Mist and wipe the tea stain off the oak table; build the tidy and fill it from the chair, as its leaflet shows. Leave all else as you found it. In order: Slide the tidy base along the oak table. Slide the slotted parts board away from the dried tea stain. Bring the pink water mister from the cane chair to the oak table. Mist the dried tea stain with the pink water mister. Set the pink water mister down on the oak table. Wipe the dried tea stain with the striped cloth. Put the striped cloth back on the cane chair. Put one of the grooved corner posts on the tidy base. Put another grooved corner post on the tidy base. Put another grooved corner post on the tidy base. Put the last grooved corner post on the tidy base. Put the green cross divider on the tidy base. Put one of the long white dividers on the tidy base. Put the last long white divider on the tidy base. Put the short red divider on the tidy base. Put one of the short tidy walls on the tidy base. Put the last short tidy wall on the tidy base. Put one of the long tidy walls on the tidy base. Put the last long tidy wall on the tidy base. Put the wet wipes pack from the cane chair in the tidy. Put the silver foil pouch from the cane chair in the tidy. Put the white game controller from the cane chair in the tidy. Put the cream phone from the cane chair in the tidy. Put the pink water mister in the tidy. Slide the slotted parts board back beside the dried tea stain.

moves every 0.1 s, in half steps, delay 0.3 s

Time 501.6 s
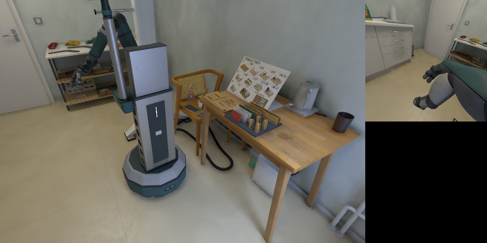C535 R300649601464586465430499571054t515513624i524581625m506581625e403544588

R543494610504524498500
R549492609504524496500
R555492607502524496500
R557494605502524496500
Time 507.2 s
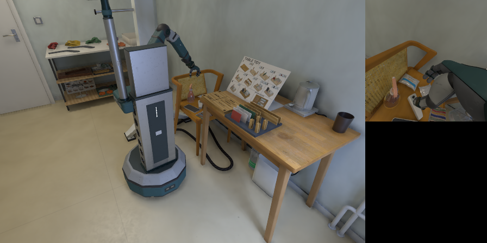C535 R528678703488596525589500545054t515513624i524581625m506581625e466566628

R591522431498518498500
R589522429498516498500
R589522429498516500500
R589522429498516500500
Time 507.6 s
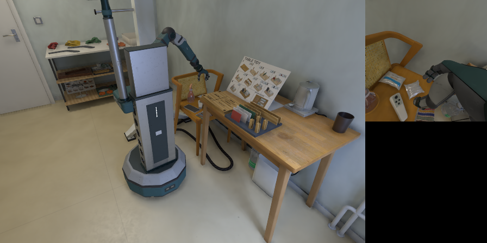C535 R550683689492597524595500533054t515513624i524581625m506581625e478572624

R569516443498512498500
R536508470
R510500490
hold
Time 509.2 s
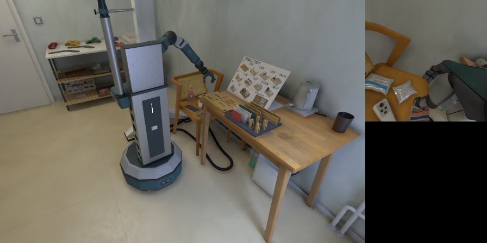C535 R557688692495597524598500522054t515513624i524581625m506581625e477578635

B552500500
B541500500
B528500500
B515500500
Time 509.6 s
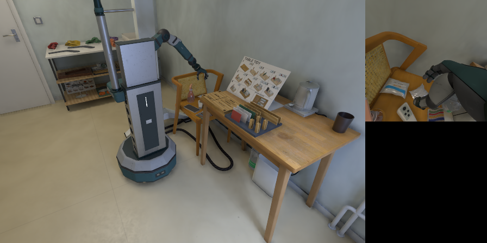C535 R543688714495597523598500522054t515513624i524581625m506581625e464578657

hold
hold
hold
hold
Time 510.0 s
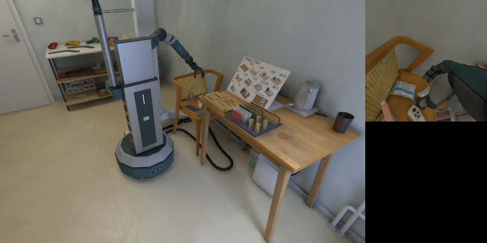C535 R538688723495597523598500522054t515513624i524581625m506581625e457578668

hold
hold
R474520504502498500500
R450542509
R438552513502496502500
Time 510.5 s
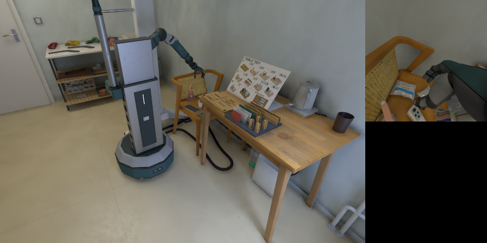C535 R538688723495597523598500522054t515513624i524581625m506581625e457578668

R438552513502496502500
R440554513502496502500
R448556511502496502500
R466562508
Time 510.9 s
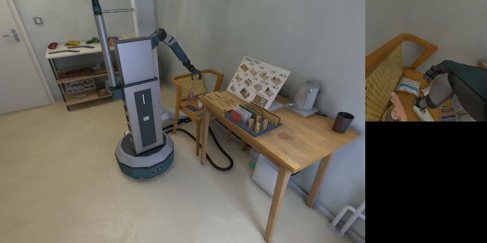C535 R528696725494597525597500524054t515513624i524581625m506581625e456580671

R486564504
R496566502
R498562500
R498550500
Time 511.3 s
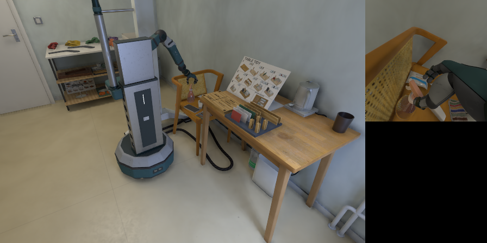C535 R519707726493596525596500526054t515513624i524581625m506581625e456583674

R500536500
R500520500
hold
hold
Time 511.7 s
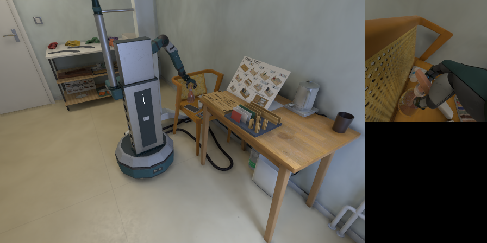C535 R519720727492596525596501526054t515513624i524581625m506581625e461594677

hold
Rt500505500i500495500m500495500
hold
Rt500505500i500495500m500495500
Rt500504500i500495500m500495500
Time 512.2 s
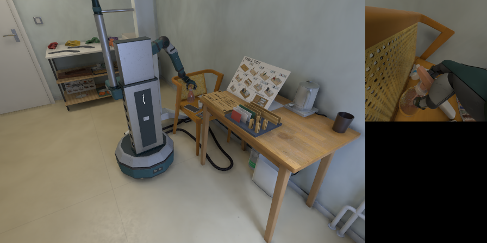C535 R519722727492596526596501526054t515513624i524581625m506581625e461595678

Rt500504500i500495500m500495500
Rt500504500i500495500m500495500
Rt500504500i500495500m500495500
Rt500504500i500495500m500495500
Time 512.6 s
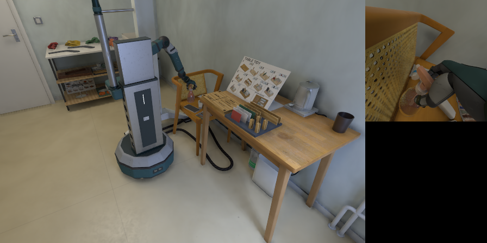C535 R519722727492596526596501526041t515518624i524575626m506574625e461595677

Rt500504500i500495500m500495500
Rt499504500i500499500m500495500
Rt499500500m500498500
Rt500507499i500496499m500497499
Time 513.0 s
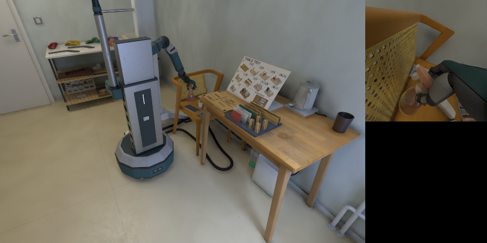C535 R519722727492596526596501526031t516523624i524569626m506568625e461595677

Rt501514497i499491498m500494497
Ri499492498
Rt501515496i499492498m500493497
Ri499492498m500493498
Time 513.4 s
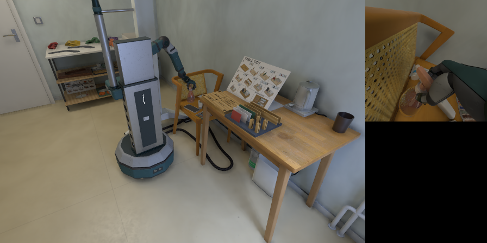C535 R519722727492596526596501526029t515524625i524568626m506566626e461595677

hold
Rt501515496i499491498
Rm500492497
R500486500t501516496
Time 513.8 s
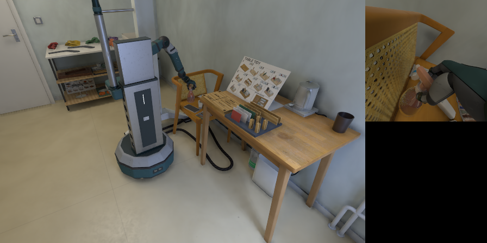C535 R519722727492596526596501526026t516525624i524567625m506566625e461595677

R500464500
R500434500t502518495i498490497m499491496
R500406500t502519494
R500416500t502520494i498489497m499490496
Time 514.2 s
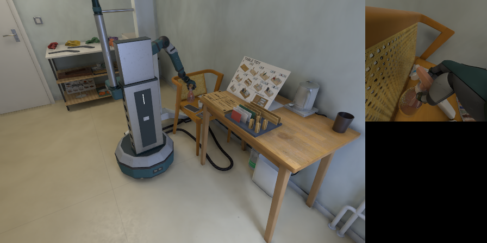C535 R519721727492596526596501526026t515525624i524567626m507566625e461594677

R500454500
hold
hold
hold
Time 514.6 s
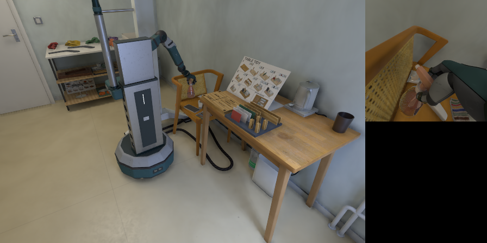C535 R519705726493596526596500526026t515525624i524566625m506566625e456582674

R500456500
R500412500
R500388500
R498392500
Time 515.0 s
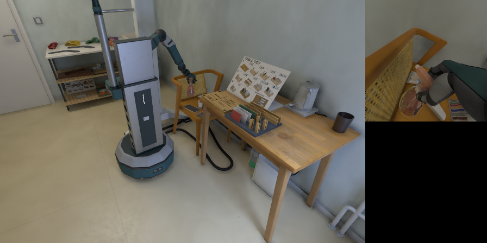C535 R519704726492596526596501526026t515525624i524566625m506566625e455581674

R500394502
R500392500
R500392500
R500392502
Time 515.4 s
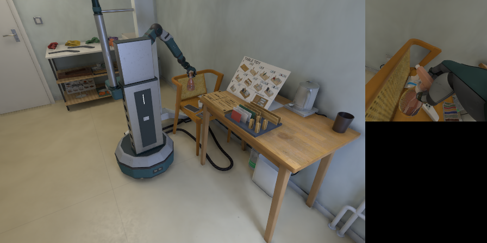C535 R519682726493596526596500526026t515525624i524566625m506565625e446566667

R500392502
R500392500
R500392500
R498392500
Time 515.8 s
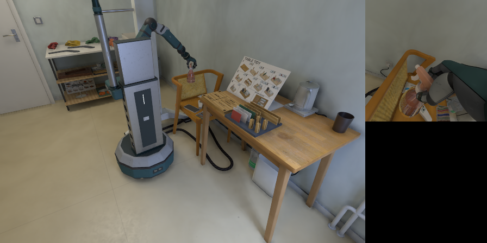C535 R519660726493596526596500526026t515526624i524566625m505565625e437557660

R500392502
R500394502
R500394500
R500392500
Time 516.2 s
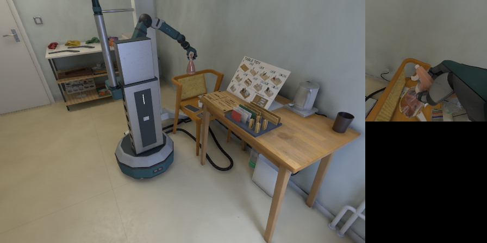C535 R519640726493596526596500526026t515526624i524566626m505566625e431552656

R500392500
R500400502
R498436500
R498476500
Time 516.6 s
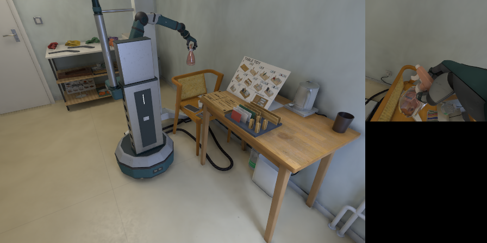C535 R519618726493596526596500526025t515526624i524566626m505565625e425549653

hold
hold
hold
hold
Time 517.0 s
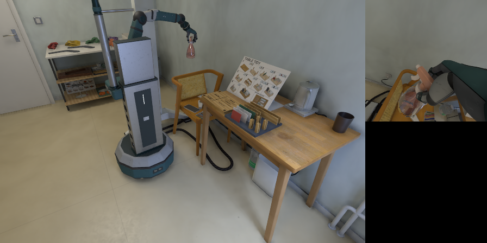C535 R519604726492596526596501526025t515526624i524566626m505565625e423548651

hold
R500498500 B496500499
B490500497
B483500494
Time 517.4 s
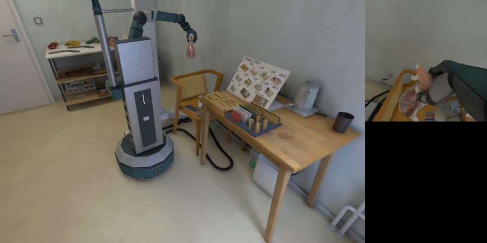C535 R519604726492596526596501526026t515526624i524566626m505566625e423548651

B478500491
B472500489
B466500488
B461501486
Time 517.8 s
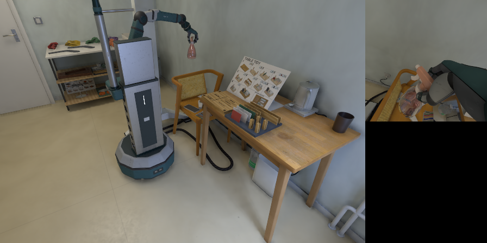C535 R523604721493596526597501525026t515526624i524566626m505566625e427548646

B456501484
B451501483
B446501483
B442501480
